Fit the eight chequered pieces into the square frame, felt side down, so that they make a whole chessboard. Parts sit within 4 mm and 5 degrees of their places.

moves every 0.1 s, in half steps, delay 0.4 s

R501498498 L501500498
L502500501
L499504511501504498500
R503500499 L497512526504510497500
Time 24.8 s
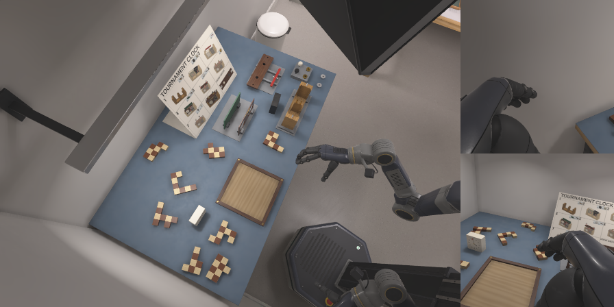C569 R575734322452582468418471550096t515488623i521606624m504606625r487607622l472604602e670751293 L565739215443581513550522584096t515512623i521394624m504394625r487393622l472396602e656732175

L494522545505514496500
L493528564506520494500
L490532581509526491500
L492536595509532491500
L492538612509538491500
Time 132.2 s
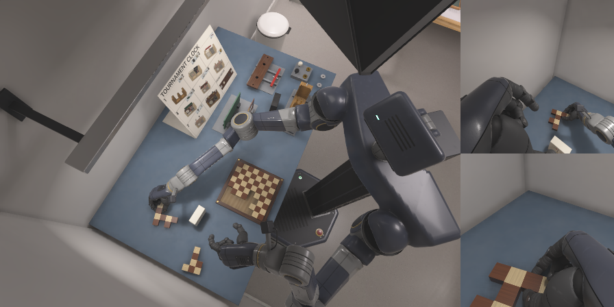C569 R426797296489582444402500519010t515528624i515562625m506544572r490540564l479539558e517744371 L496701266473577558590500543039t515490624i516417625m506456574r490460566l478460559e558728214

R503472499
R502468501m500500497r500501497l500500498
R502470501
R504480502m500500497r500501498l500501498
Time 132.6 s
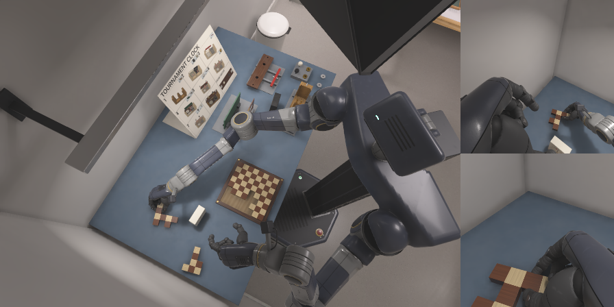C569 R426795296489582444402500519009t515528624i515562625m506544569r490540561l479540555e517744371 L496701266473577558590500543039t515490624i516417625m506456574r490460566l478460559e558728214

R504490502
Rm500501498r499501498
hold
Rm500501499r500501499l500501499
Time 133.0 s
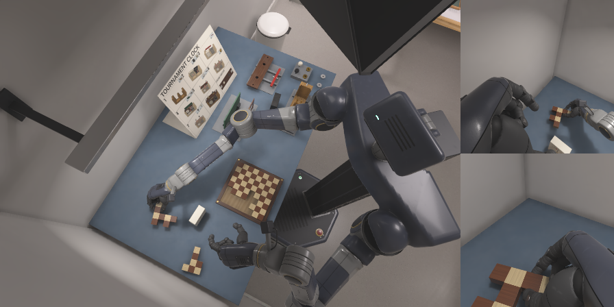C569 R426789296489582444402500519010t515528624i515562625m506544565r490541558l479540552e517742373 L496700266473577558590500543039t515490624i516417625m506456574r490460566l478460559e558728214

Re495490497
R503498499e491480500
Re488472501
Re487468502
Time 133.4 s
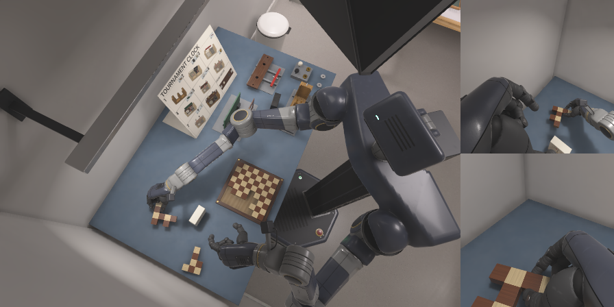C569 R426789296489582444402500519010t515528624i515562625m506545563r490542556l478541551e517742373 L496701266473577558590500543039t515490624i516417625m506456574r490460566l478460559e558728214

Re488466501
Re489466499
Re489472494
R504498502
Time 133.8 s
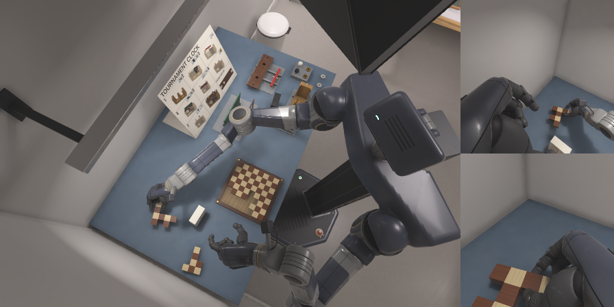C569 R426789296489582444402500519010t515528624i515562625m506545563r490542556l478542551e514737374 L496701266472577558590500543039t515490624i516417625m506456574r490460566l478460559e558729214

hold
hold
R505478503501498498500
R508456502501496498500
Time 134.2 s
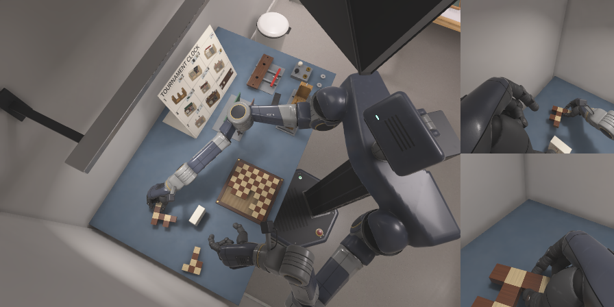C569 R426789296489582444402500519010t515528624i515562625m506545563r490542556l478542551e513731375 L496701266473577558590500543039t515490624i516417625m506456574r490460566l478460559e558729214

R512432502500494500500
R526422503498490499500e496464532
R546420504498480499500e503464549
R566430504498470499500e508474557
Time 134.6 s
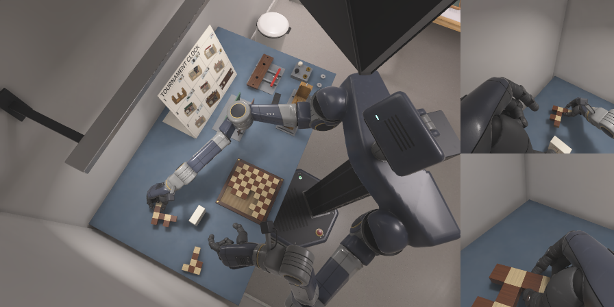C569 R427785296490583444402500518010t515528624i515562625m506545563r490542556l478542551e512729376 L496701266473577558590500543039t515490624i516417625m506456574r490460566l478460559e558728214

R584450504498462499500e515490560
R595472506498458499500e521508559
R600488504498456499500e523518554
R600496504498454499500e524522547
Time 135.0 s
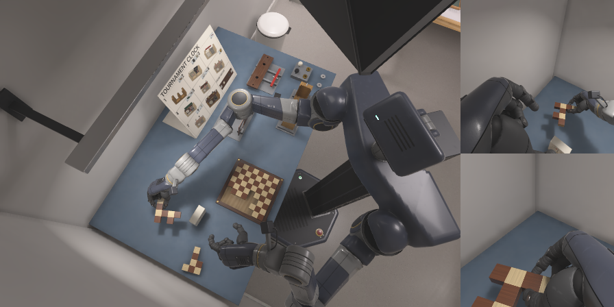C569 R436769296498582443400501504010t515528624i515562625m506545563r490542556l478542551e513722387 L496700266473577558590500543039t515490624i516417625m506456574r490460566l478460559e558728214

R603500503498454499500e526528541
R603498503498454499500e524532531
R603498503497452496500e522532523
R601500502497452496500e518530517
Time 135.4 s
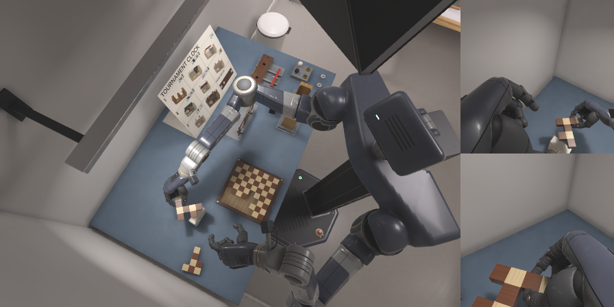C569 R457765298516582445404501472010t515528624i515562625m506545563r490542556l478542551e518724400 L496701266473577558590500543039t515490624i516417625m506456574r490460566l478460559e558729214

R602500501498454499500e516528513
R602502501498454499500e514526508
R601512502499456497500
R596528499499458497500
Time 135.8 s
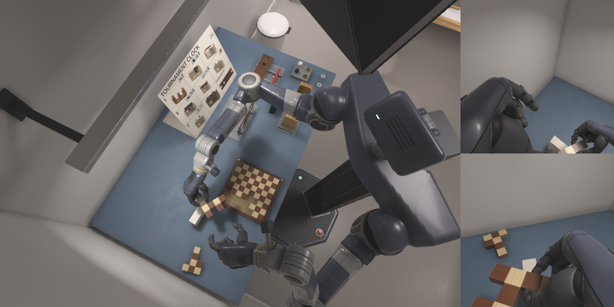C569 R480765299535581453419501442010t515528624i515562625m506545563r490542556l478542551e523730406 L496701266473577558590500543039t515490624i516417625m506456574r490460566l478460559e558729214

R581552501499464497500t503521494r499501500
R564570500499470497500e514542491
R541576500501482498500
R522570501500492500500
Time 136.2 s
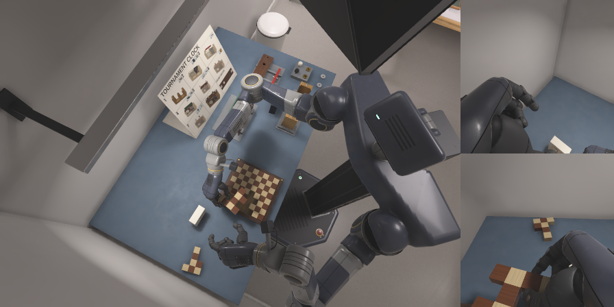C569 R499767299547580464439501421010t515528624i515562625m506545563r490542556l478542551e526734408 L496700266473577558590500543039t515490624i516417625m506456574r490460566l478460559e558728214

R511554501500496500500
R504536502
R502520501
R500510500
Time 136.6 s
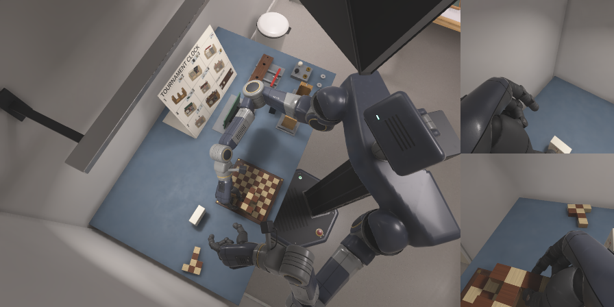C569 R511783300554580473455501411010t515529624i515562625m506545563r490543556l478542551e530746406 L496701266473577558590500543039t515490624i516417625m506456574r490460566l478460559e558729214

hold
R503500499
hold
hold
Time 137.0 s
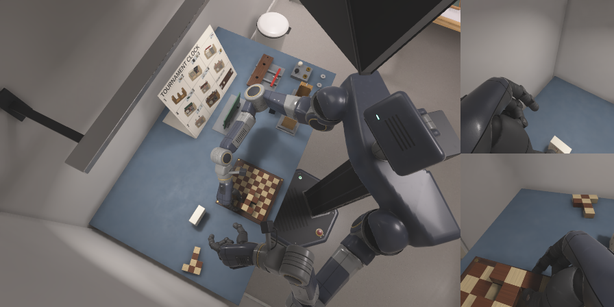C569 R512789300554580474455501411010t515529624i515562625m506545563r490543556l478542551e532749405 L496700266473577558590500543039t515490624i516417625m506456574r490460566l478460559e558728214

R503500499
R501502498
R501504498
R503506499
R503508499
R502506501
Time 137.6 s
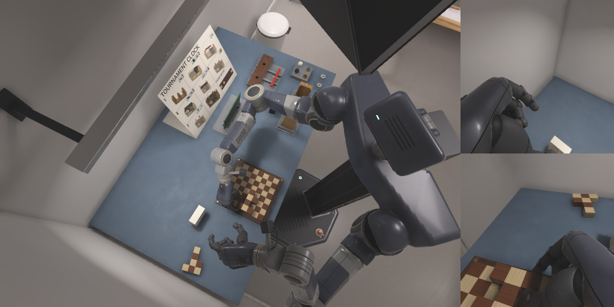C569 R512790299554580474455501411010t515529624i515562625m506545563r490543556l478542551e532749405 L496700266473577558590500543039t515490624i516417625m506456574r490460566l478460559e558729214

R502504501
hold
R502502501
hold
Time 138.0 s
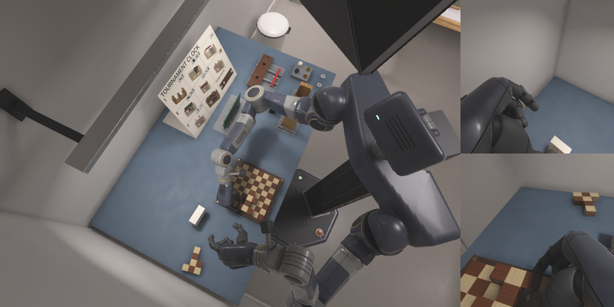C569 R512791299554580474455501411010t515529624i515562625m506545563r490543556l478542551e532750405 L496701266473577558590500543039t515490624i516417625m506456574r490460566l478460559e558729214

hold
R502498501
hold
R502502501e495494497
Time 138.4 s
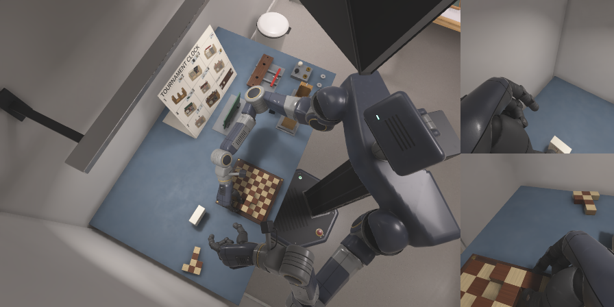C569 R512792299554580474455501411010t515529624i515562625m506545563r490543556l478542551e532750404 L496701266473577558590500543039t515490624i516417625m506456574r490460566l478460559e558729214

R502508501502498501500
R503508499502496501500
R504506497500496500500
R504502497
R503500499500498500500
